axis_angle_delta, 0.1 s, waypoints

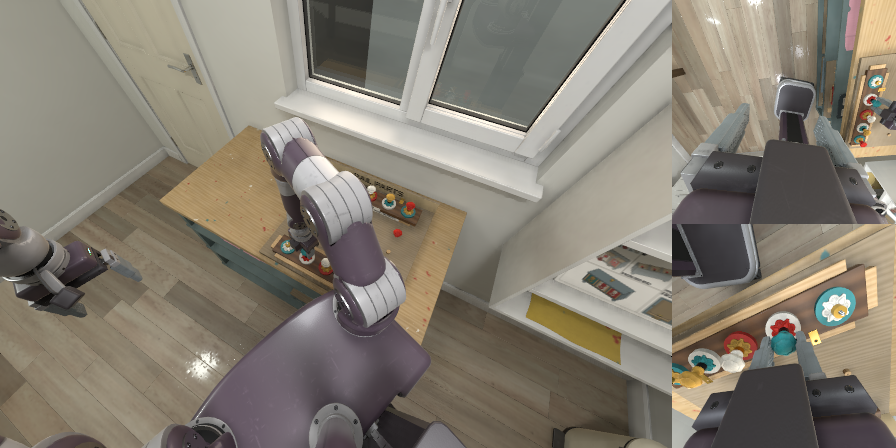R 364 -246 90, 0 -1 -100, 100 6 0, 34. L 415 177 412, 0 0 -100, 0 -100 0, 94. Base. Head -43 57. Camera -6 -47 904, 40 -37 -84, -68 -73 0

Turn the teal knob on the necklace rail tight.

right position: 0.1 0.0 0.0; rotation: 0.00 0.00 -1.00 53.1; gripper: 3.0
left position: 0.0 0.0 0.0; rotation: -0.07 -1.00 0.03 0.1
base: 0.0 0.0 0.0
head: 0.4 -0.1
